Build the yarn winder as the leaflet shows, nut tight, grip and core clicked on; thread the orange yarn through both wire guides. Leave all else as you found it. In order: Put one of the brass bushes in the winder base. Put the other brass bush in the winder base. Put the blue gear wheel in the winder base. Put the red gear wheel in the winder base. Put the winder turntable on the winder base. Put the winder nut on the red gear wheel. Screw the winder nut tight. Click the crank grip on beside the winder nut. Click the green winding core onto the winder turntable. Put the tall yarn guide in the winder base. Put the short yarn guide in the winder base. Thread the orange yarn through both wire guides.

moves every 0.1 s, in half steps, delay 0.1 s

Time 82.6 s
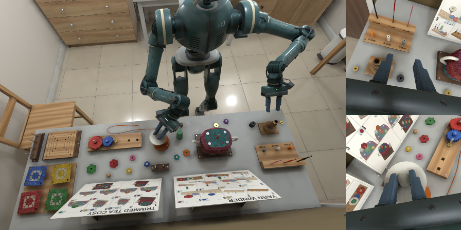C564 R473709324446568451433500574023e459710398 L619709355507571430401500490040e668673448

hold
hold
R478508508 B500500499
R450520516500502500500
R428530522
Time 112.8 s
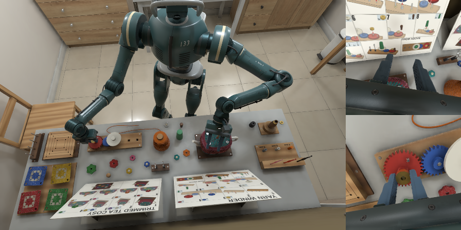C564 R381747329500600499599500484025e416707394 L541709308482571432403500526040e619673377

R504500502502608500500
R506500502502608500500
R506500502502608498500
R506500502502610498500
R506500502502608498500
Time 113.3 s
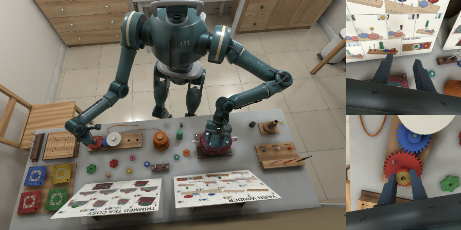C564 R381748329500600499537499407025e422706391 L541709308482571432403500526040e619673377

R508500500502608498500
R508500500502600498516
R508500500502562498500
hold
hold
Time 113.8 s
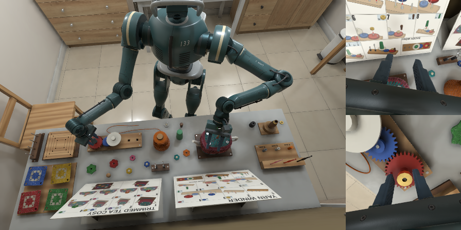C564 R382748330501600500459500409041e427705388 L541709308482571432403500526040e619673377

R498498500500492500500
R498498500500454500500
R500500500500414500500
R500502500500394498500
R500500500500392498500
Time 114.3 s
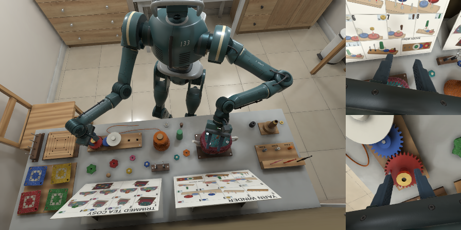C564 R382748330500600500502500400041e423706390 L541709308482571432403500526040e619673377

R500500500498392500500
R500500500498390500500
R498500500500390498500
R500500500500390498500
R500500500498394498500
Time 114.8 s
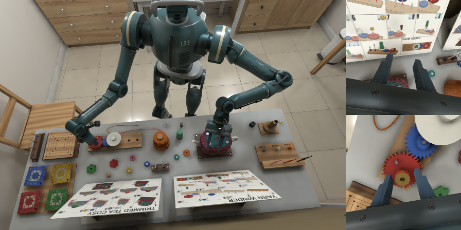C564 R382747329501600500587500451041e417707394 L541709308482571432403500526040e619673377

R500500502500394500500
R498500502500392500500
R500500500498392498500
R500500500498390498500
R498500500500390500500
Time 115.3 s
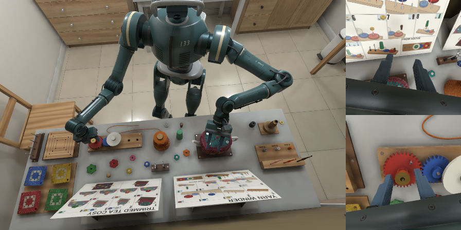C564 R382748330501600500588499548041e410707397 L541709308482571432403500526040e619673377

R498500500500392500500
R500500498498392498500
R500498498498390498500
R498498500500392500500
R500500500500392500500e484494508
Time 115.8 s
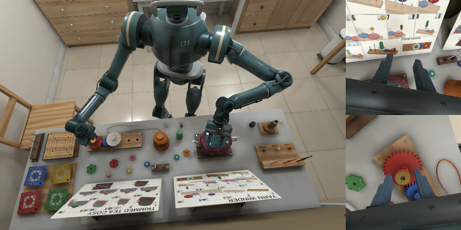C564 R382747329501600500504500600041e403704400 L541709308482571432403500526040e619673377

R500500500498392498500
R500500500498392498500
R498500502500398500500
R500500500500438500500
hold
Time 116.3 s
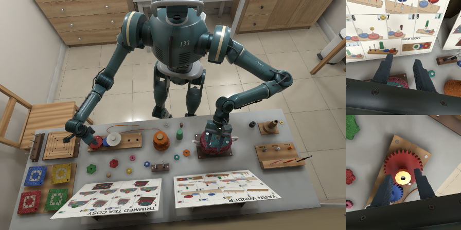C564 R382748330500600500420500560041e399702402 L541709308482571432403500526040e619673377

R500500500500498500500
R498500500500500500500
hold
hold
R500500500500500500460
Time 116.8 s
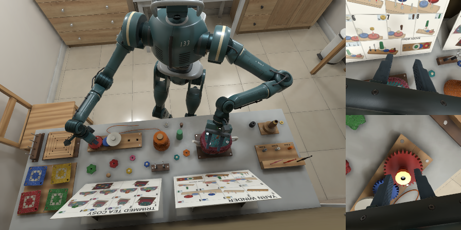C564 R382748330501600500418501557041e399702402 L541709308482571432403500526040e619673377

R500500500500508500500
R500500500500546500500
R500500500500586500500
R500500502502606500500
R500500502502608500500
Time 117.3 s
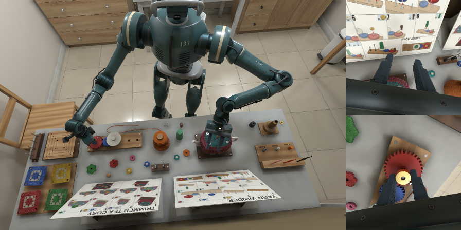C564 R382748329501600500450501586027e402703401 L541709308482571432403500526040e619673377

R500500502502608500500e526512490
R500500502502608502500
R500500502502608502500
R500500502502610500500
R502500502502608500500
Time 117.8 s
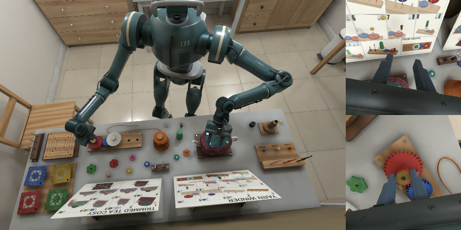C564 R382748329501600499548500588027e408706398 L541709308482571432403500526040e619673377

R502500502502608500500
R502500502502608500500
R502500502502608500500
R502500502502608500500
R502500502502610500500
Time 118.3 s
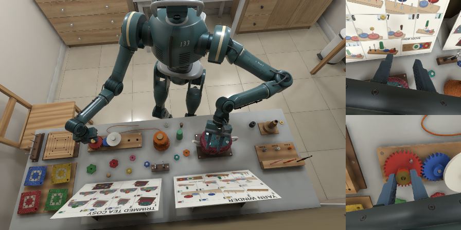C564 R381748329500600499600500505027e414707395 L541709308482571432403500526040e619673377

R504500502502610498500
R504500502502608498500
R504500502502608500500e530494482
R504500502502608500500
R506500502502608498500
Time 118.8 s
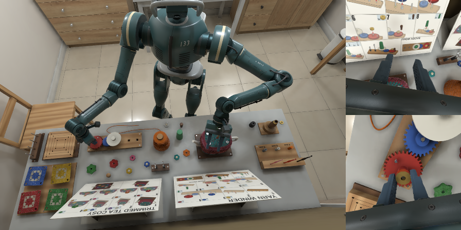C564 R381748329500600499555500416027e421706391 L541709308482571432403500526040e619672377

R506500502502608498500
R506500500502606498500
R506500500502600498514
R506500500502562498500
R502498498500522500500
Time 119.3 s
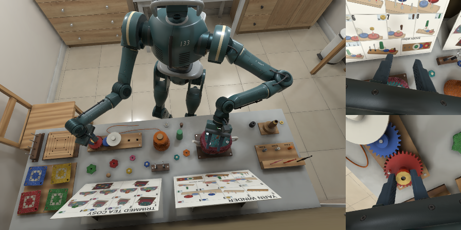C564 R382748330501600500463501407037e426705388 L541709308482571432403500526040e619672377

hold
R500500500500492500500
R500500500500454500500
R500500500500414500500
R500500500500394500500
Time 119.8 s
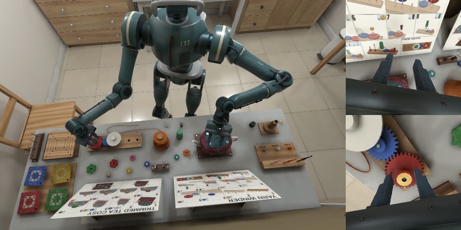C564 R382748330501600500482500402041e425705389 L541709308482571432403500526040e619672377

R498500500500390500500
R498500500500392498500
R500500500500392498500
R500500502498392498500
R500500500498390498500
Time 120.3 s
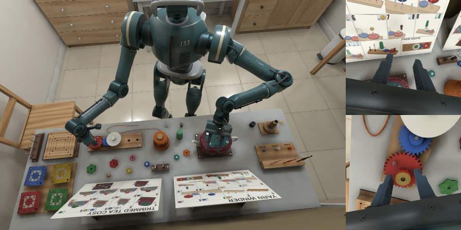C564 R382748330500600500575500434041e418707393 L541709308482571432403500526040e619672377

R498500500500392500500
R500500500500392500500
R500500500500390498500
R500500500498390498500
R498500500498392498500
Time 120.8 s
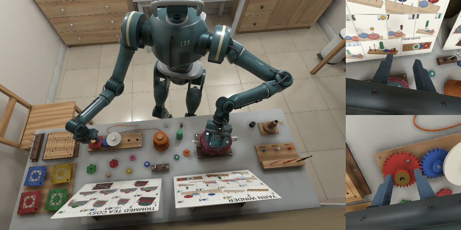C564 R382748330500600500595499530041e412707397 L541709308482571432403500526040e619672377

R498500500500394500500
R500498500498392500500
R500500500498392498500
R500500500500390498500
R498500500500392500500
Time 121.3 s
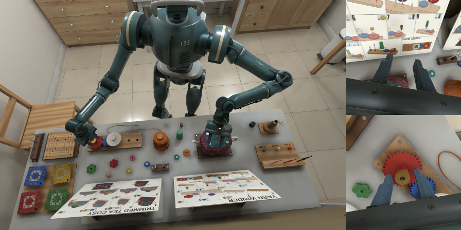C564 R382748330501600500524500597041e405705400 L541709308482571432403500526040e619672377

R500500500498392500500
R500500500498392498500e484494506
R500500500500392498500
R500500500500400500500
R498498500500436500500
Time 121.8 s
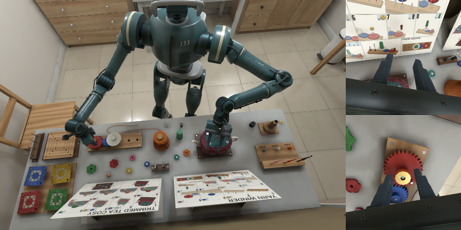C564 R382748330501600500430500571041e400702402 L541709308482571432403500526040e619673377

hold
R500500500
hold
R500502500500500500460
hold
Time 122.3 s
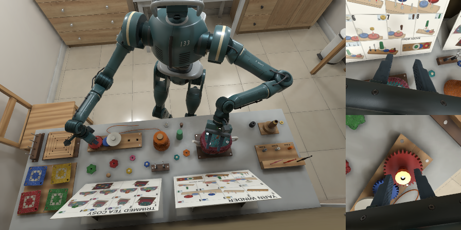C564 R382748330501600500418501557036e399702402 L541709308482571432403500526040e619673377

R500502500498508500500
R500500500500546500500
R500500502500586500500
R500500502500606502500
R500500502502608502500
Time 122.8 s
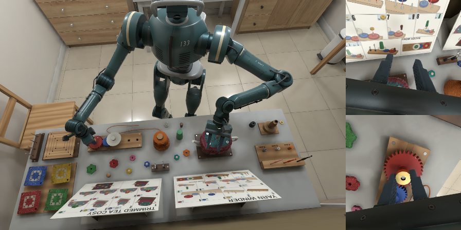C564 R382748329501600499459501591025e402704401 L541709308482571432403500526040e619673377

R500502502502608500500
R500502502502610500500e526512488
R500502502502610500500
R500502502502608500500
R500502504504608500500
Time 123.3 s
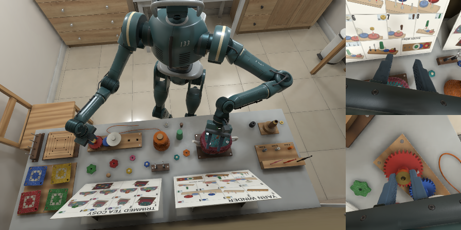C564 R382748329500600499557501582025e408707399 L541709308482571432403500526040e619673377

R502502504504608500500
R502502504504610500500
R502502504504608500500
R502502504504608500500
R504502504502608500500
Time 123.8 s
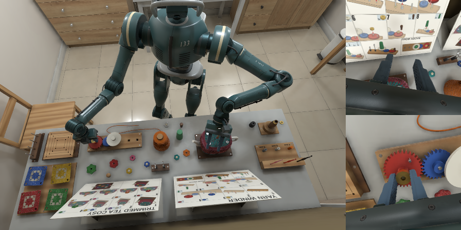C564 R381748329500600499600500495025e414707395 L541709308482571432403500526040e619673377

R504502504502610498500
R504502504502610498500
R506502504502608498500
R506502502502608498500
R506502502502608498500e530490480
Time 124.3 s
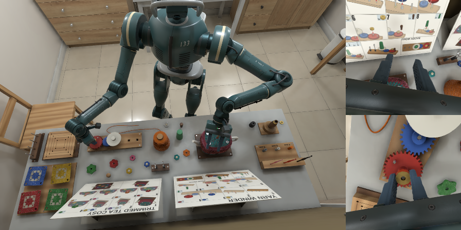C564 R381748329500600499546500411025e420707392 L541709308482571432403500526040e619673377

R506502502502608498500
R506502502502610498500
R506500502502600498516
R508500500502562498500
hold
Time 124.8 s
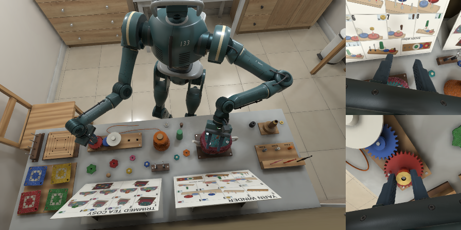C564 R382748330501600500461500408037e427705388 L541709308482571432403500526040e619673377

hold
R498500500500492500500
R498500500500454500500
R500500500500414498500
R500500500500396498500
